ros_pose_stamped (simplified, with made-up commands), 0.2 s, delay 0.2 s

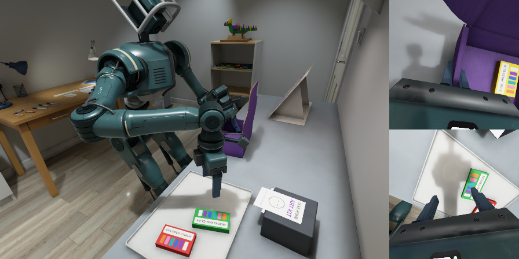R 485 -386 873, -1 1 -100, 63 -77 -1, 79. L 452 106 805, 50 0 -87, 1 -100 0, 9. Base. Camera 640 -808 1278, -38 80 -46, 91 41 -3
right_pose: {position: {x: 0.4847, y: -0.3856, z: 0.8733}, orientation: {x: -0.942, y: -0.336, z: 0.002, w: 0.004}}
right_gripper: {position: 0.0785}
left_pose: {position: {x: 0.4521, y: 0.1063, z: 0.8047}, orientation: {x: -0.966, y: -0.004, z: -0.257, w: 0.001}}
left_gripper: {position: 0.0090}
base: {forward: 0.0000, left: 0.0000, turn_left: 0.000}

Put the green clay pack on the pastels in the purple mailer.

right_pose: {position: {x: 0.5018, y: -0.4434, z: 0.8624}, orientation: {x: -0.994, y: -0.110, z: 0.001, w: 0.001}}
left_pose: {position: {x: 0.4524, y: 0.1062, z: 0.8040}, orientation: {x: -0.965, y: -0.004, z: -0.262, w: 0.001}}
left_gripper: {position: 0.0000}
base: {forward: 0.0001, left: 0.0000, turn_left: 0.000}
